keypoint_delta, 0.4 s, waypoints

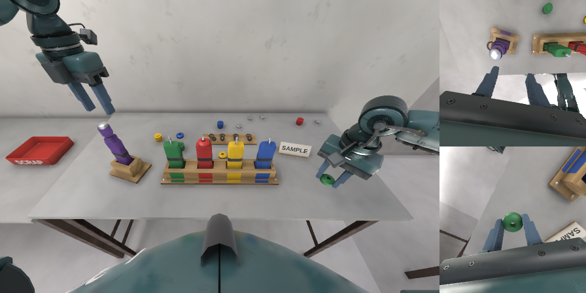R 306 379 252, 0 100 0, -70 0 71, 34. L -302 211 350, 0 100 0, 96 0 -27, 51. Base. Head 0 45. Camera 502, 0 71 71, 100 0 0

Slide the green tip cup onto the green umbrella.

R500500500476499524524499476 L501500500499500500499500500 B504500500
